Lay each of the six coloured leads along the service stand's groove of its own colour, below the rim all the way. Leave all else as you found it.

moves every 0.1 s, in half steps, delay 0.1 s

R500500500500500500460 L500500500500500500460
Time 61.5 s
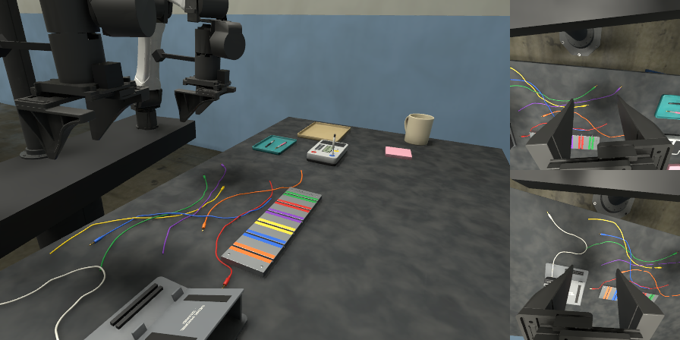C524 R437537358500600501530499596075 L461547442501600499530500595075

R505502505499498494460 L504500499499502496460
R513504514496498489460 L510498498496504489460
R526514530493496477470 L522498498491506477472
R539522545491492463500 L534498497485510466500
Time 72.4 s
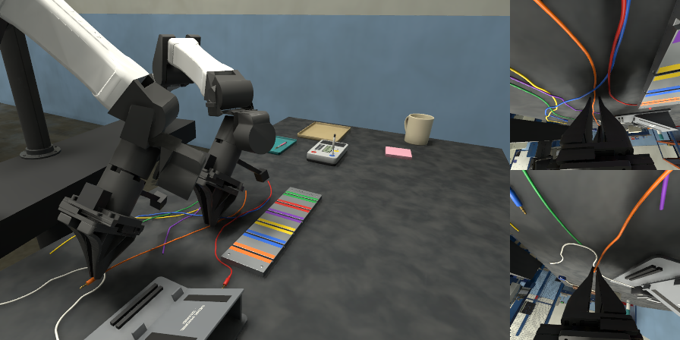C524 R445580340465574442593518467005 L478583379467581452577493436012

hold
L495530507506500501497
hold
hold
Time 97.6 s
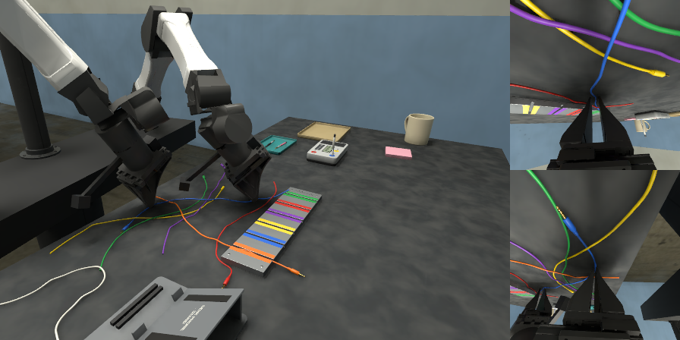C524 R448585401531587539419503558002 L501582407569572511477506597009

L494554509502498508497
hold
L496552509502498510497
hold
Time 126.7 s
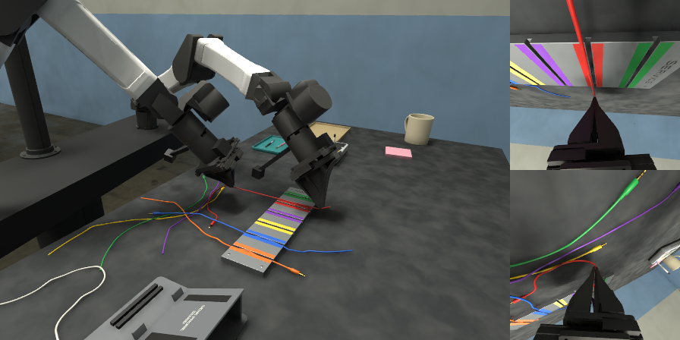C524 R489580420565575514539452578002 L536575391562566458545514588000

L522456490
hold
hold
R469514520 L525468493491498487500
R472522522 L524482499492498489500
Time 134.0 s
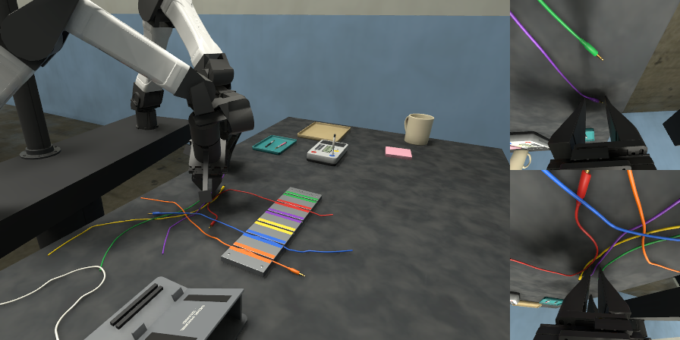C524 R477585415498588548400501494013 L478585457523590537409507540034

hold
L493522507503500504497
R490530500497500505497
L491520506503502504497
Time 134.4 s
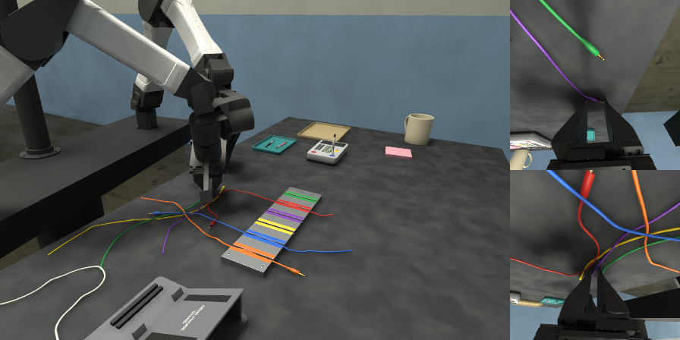C524 R477585415499588548400502494005 L479585457524590537409507540028

R489530498497500505497
L493520505503500504497
hold
L493520507503500504497
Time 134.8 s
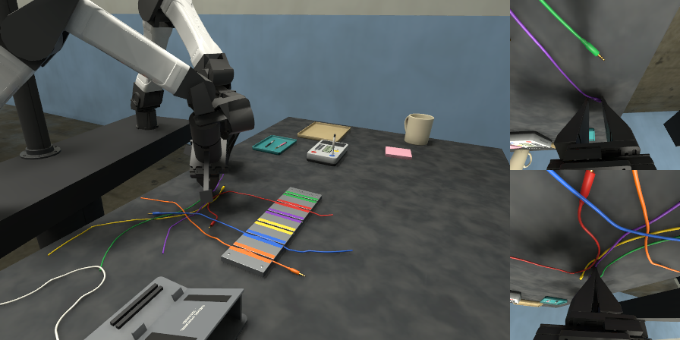C524 R477585415499588548400503494000 L479585457524590537409507540023

hold
L493520503503502504497
hold
L493522505503500504497
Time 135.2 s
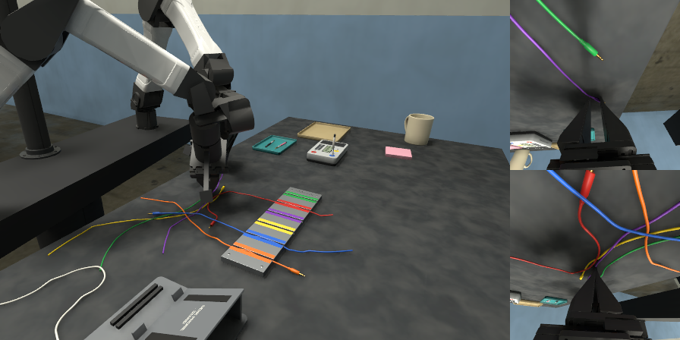C524 R477585415499588548400503494000 L478584457524590537409507541017

hold
L497520505502500502497
hold
L497522505500498502497
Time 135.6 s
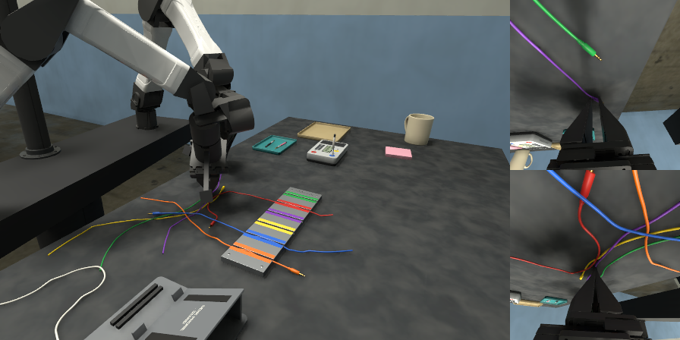C524 R477585415499588548400503494000 L478584457523590538409506541012

hold
L494522503502500502497
hold
hold
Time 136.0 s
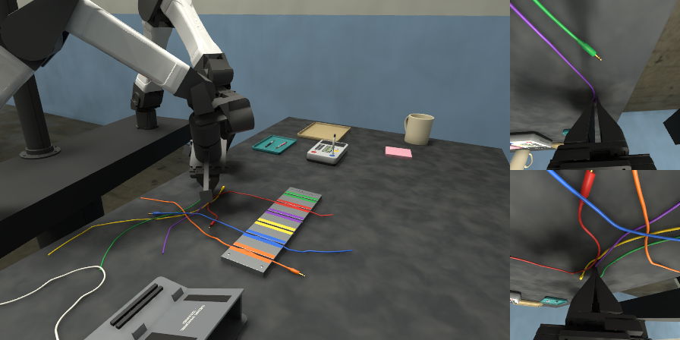C524 R477585415499588548400503494000 L478584457524590538409507541005

hold
hold
L495522505500498502508
hold
L494522503
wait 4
R494514499497502505500 L502504500500500498500
R500498500499506506500 L509484496497504493500
R502478498500514508500 L531464492495508485500
R503466495500526510500 L556444485493516477500
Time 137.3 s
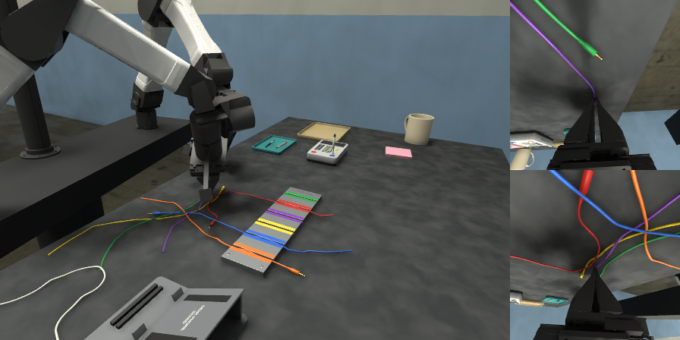C524 R478583415499587549400501497000 L479583457526589537410508542005

R502470489501542514500 L579438476492528471500
R508472486503556516500 L598440469492538469500
R517470484506566511500 L606458459495546473500
R521470484508572509500 L606476449495550476500
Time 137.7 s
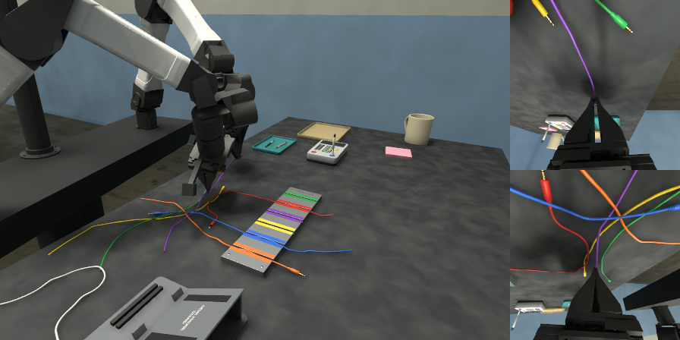C524 R477581414503587549404489525000 L493574453546585526423523559005

R519476484507574507500 L604486437494552481500
R518484486507574507500 L598494428495554483500
R516492487509574506500 L592496417493554485500
R518494486509574504500 L584500408493554487500
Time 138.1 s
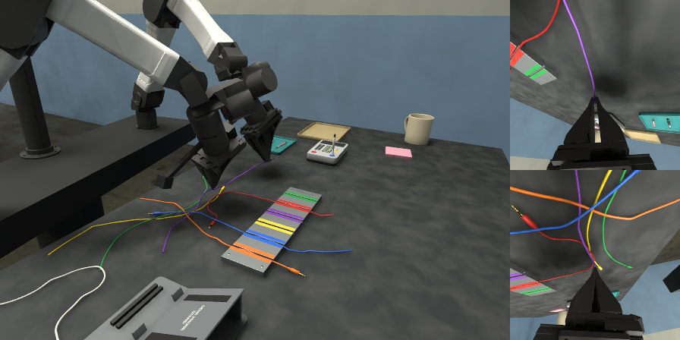C524 R481578412522585547428481567000 L512571440563578503453535581005

R519492484511574502500 L574500400492552489500
R522488486510574500500 L565500394492554489500
R520488488510574500500 L553504386490556492500
R518490490510572498500 L544510381491556494500
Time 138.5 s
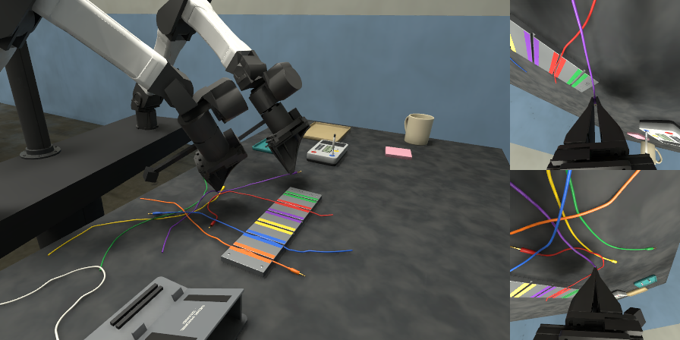C524 R484579410541583537469474591000 L525571420564573475487542590005

R512496489510570500500 L535514375491554494500
R505502495511568502500 L528514372490554492500
R496512501509566504500 L521512378490552490500
R490520502507558507500 L516510393492546489500
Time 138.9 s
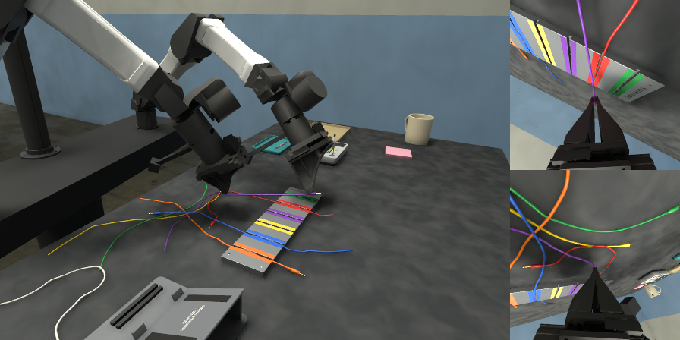C524 R488579408555581520514467593000 L531572396553567448523548585005

R482524503506542509500 L515508420494534491500
R479526506502528512500 L516506448497522493500
R475526509500512512500 L516506477
hold
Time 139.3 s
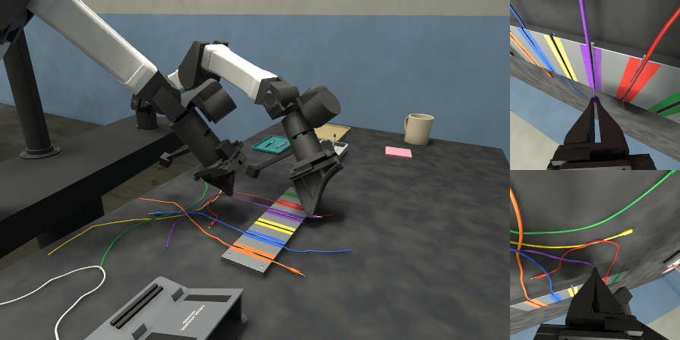C524 R490580407560580506541464584000 L531573382541563435542550575005

hold
L515490495497498493500
L519486494
hold
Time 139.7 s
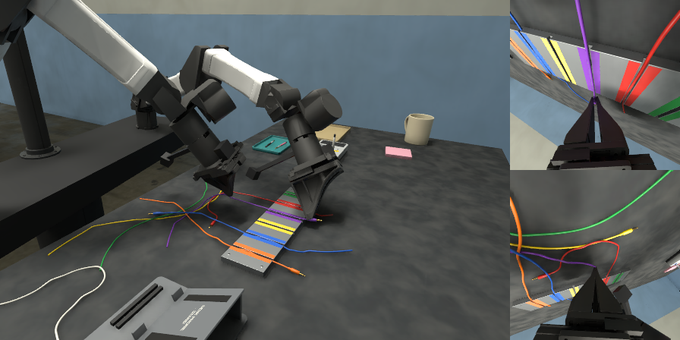C524 R490580407560580505542464584000 L530577382539566436541550576005

hold
L525474491494498489500
hold
hold
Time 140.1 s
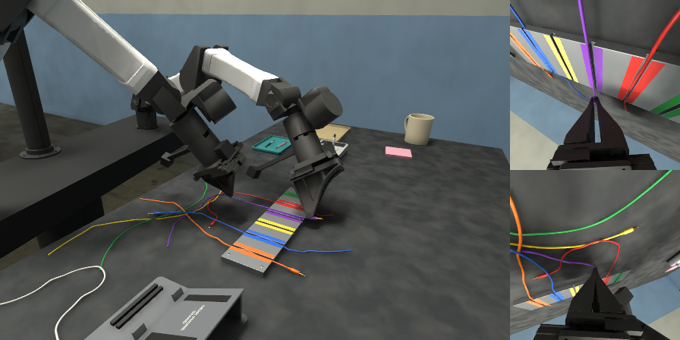C524 R490580407560580505542464584000 L530576382539566435542550576005

hold
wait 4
R468528514 L524496497496496491500
R466532515501494514500 L523508504497496493500
R462538516501492516500 L525512505
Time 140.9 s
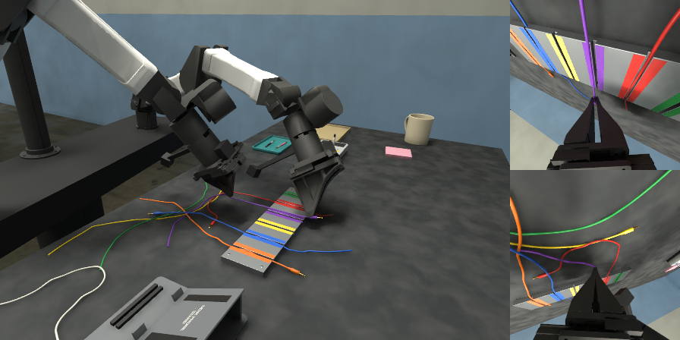C524 R490580407560580504542464583000 L530576382539566435542550576005

R462540516 L528510507496496491500
R464540513501492516500 L531506504
R465540511 L533504504
R465542511503492516500 L539500501495494487500
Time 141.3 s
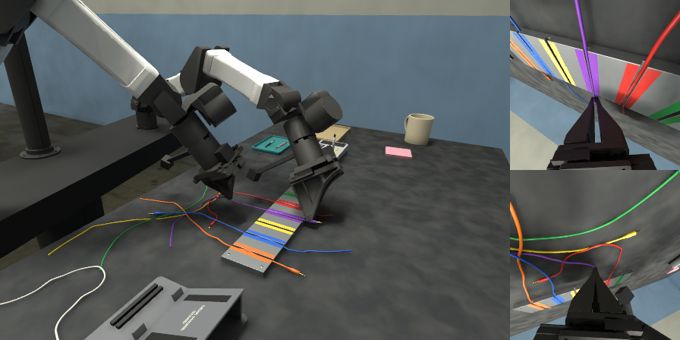C524 R489582407559581504542465584000 L530579383538566435542550576005

R467542510 L542496498493494485500
R472538512503492514500 L542494494
R474534513 L539494492
R476530513503492514500 L538494495
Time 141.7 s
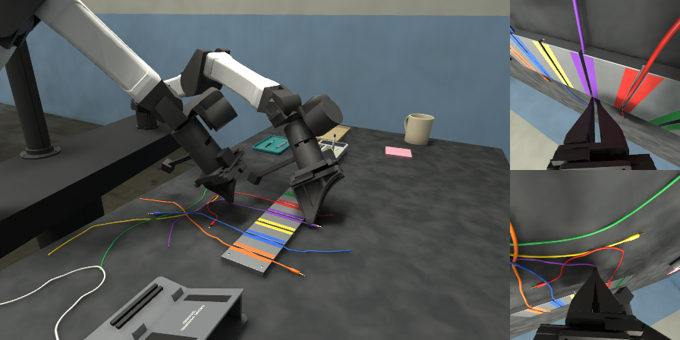C524 R490584407559580505542464584000 L530580382539565435542551575005

L534494495
R470528514
L530496498
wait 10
R479518508502494510500 L520494500497496493500
R489510504501496506500 L514492499497498494500
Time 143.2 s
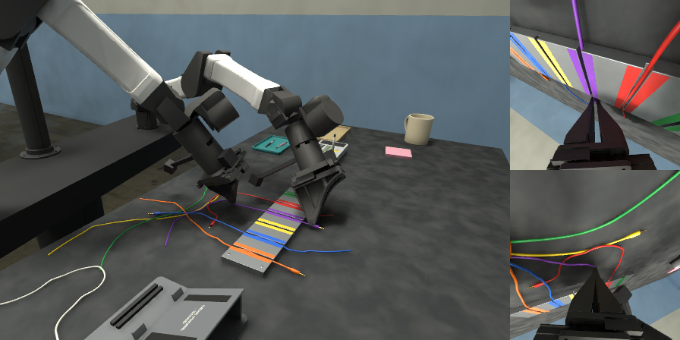C524 R491584407560580505542463583000 L531580381539564434542551575005

R489510504501496506500 L512492500
R487510507501496506512 L513494502499496494512
R489508506 L511496502499498496500
R493508503501498504500 L507500507502498498500
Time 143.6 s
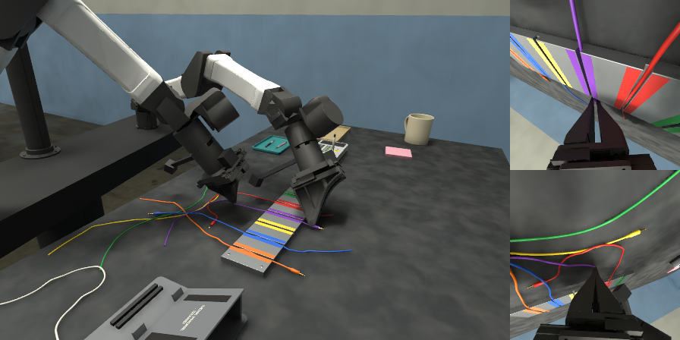C524 R492584406560580505542463583000 L531580381539564434543551575005

hold
R494506503
hold
hold
